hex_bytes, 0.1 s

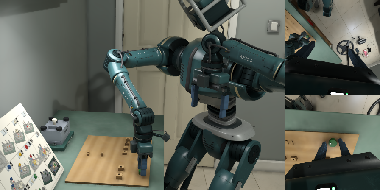R 18 645 1139, 0 100 0, 23 0 -97, 38. L 219 357 1026, 0 100 0, 60 0 -80, 110. Base. Camera 671, 1 30 95, 100 -3 0

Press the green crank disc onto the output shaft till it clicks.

800800800800800800A6F800800800800800800000800800800
